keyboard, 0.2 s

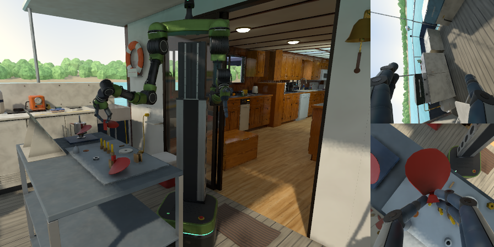R -517 265 1422, 6 94 34, 99 -2 -12, 13, tips 0 -16 145, 12 13 146, -12 14 146. L 225 125 1181, -1 37 -93, 1 93 37, 126, tips 0 75 145, 12 -74 147, -12 -74 147. Base. Camera 456, 0 20 98, 100 0 0

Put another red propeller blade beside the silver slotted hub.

R> a38 r6 w37 k1 e8 x12
